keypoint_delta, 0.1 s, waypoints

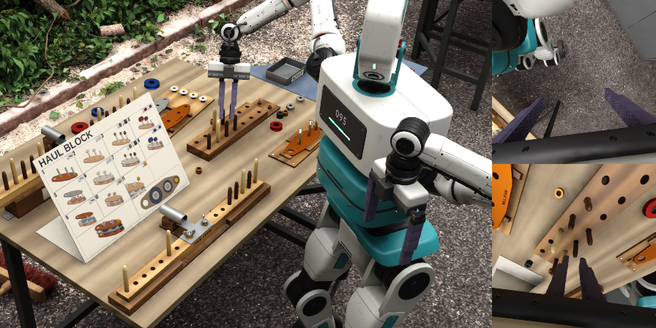R -4 1211 1810, -2 91 -41, 100 0 -6, 22. L 343 997 1055, 0 100 0, 40 0 -92, 128. Base. Camera 1319, 3 61 79, 100 -5 0

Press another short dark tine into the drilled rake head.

R500528500496499501505499500 L500500500 B499500500
